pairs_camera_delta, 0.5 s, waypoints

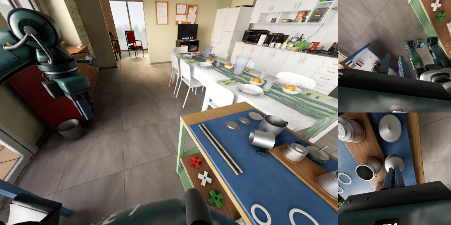R 700 172 375, -7 78 63, 96 -11 24, 6. L -257 1 351, -1 79 62, 82 36 -44, 23. Base. Head 11 39. Camera 1314, 0 -78 -62

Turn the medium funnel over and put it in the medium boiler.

R: position x=-170 y=-73 z=-32 rotation rx=+4.7 ry=-15.1 rz=+18.8 grip=-5 | L: position x=+0 y=+0 z=+0 | base forward=+0 left=+0 turn_left=+0.0
